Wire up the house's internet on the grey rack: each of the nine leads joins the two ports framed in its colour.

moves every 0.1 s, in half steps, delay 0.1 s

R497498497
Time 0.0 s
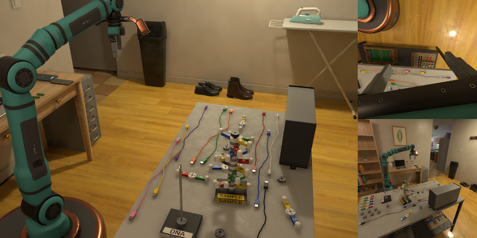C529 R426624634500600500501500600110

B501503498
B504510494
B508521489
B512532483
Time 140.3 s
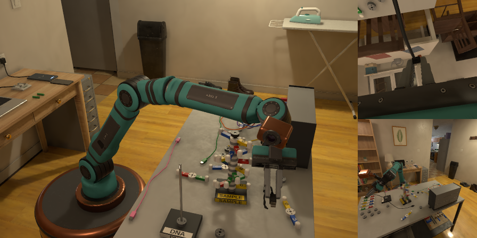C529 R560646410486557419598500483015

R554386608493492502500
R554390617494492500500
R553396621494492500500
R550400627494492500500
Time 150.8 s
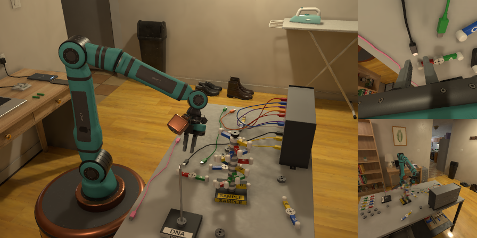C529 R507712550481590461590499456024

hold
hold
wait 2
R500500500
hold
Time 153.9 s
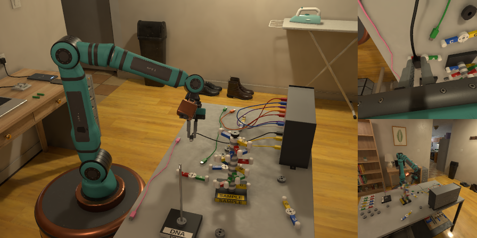C529 R513694559496590456600501493015

R599388579501440499500
R611400578501440499500
R627416573501442499500
R638430567501444499500
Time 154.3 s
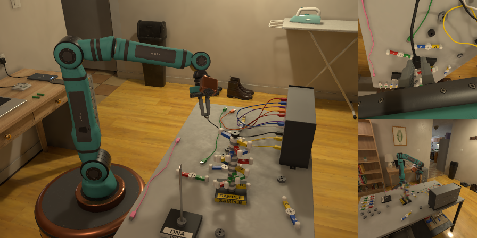C529 R531675572512590458595501530015

R651450557501446499500
R659464551501446499500
R665482540500448497500
R667494534500448497500
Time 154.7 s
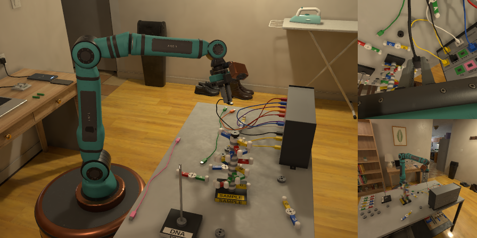C529 R557666583525590465580501560015

R667510526501448496500
R666524519503448497500
R661544509503448497500
R651560502501448499500
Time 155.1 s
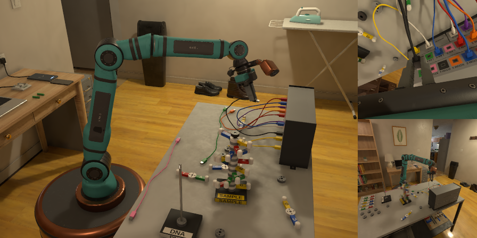C529 R587668588535590475557501582015

R624572495501454499500
R595570489501464499500
R561548486501478499500
R537522488
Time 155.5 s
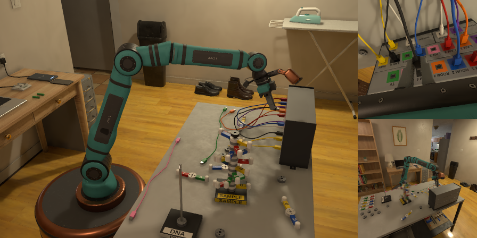C529 R608679587540590485533501594015

R518504493
hold
hold
hold
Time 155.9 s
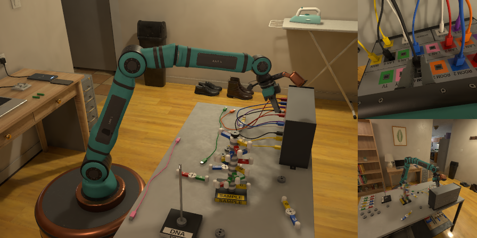C529 R612681586541590486531500595015

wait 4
R496496499
hold
hold
R501496496
R507496493
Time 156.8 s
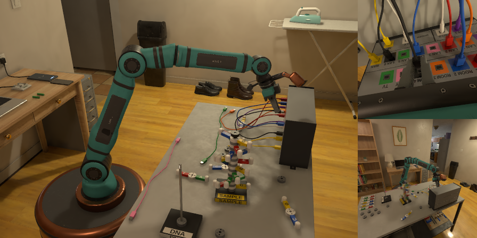C529 R612681586541590486531500595015

R511496494
R513496493
R514496494
R515494493500500497500
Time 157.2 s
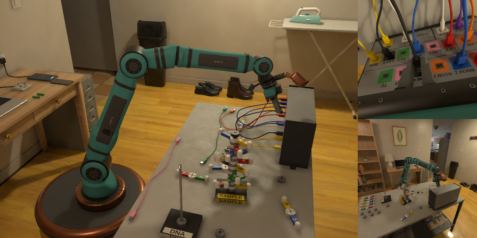C529 R613681586541590486531500595015

R517498491
R517496491
R518496490
R521496490
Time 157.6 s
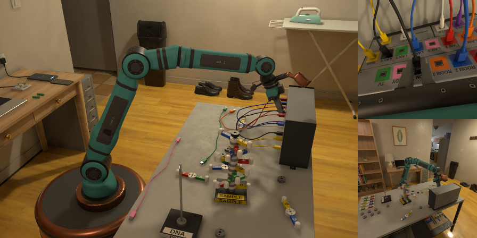C529 R616681585541590487531500595015

R517496491
R513498493
R504498496
R497498497
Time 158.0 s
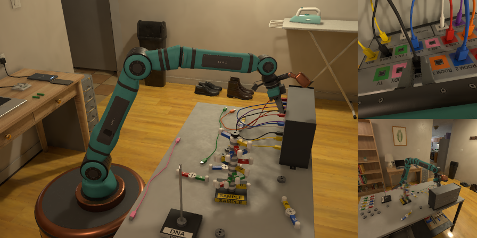C529 R616681585539591487531500595015

R496498499
hold
hold
R496496496
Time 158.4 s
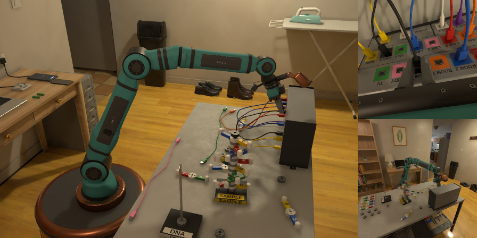C529 R616681585541590487531500595015

R494496497
hold
hold
R494496497500500500510
R494496497500500500509
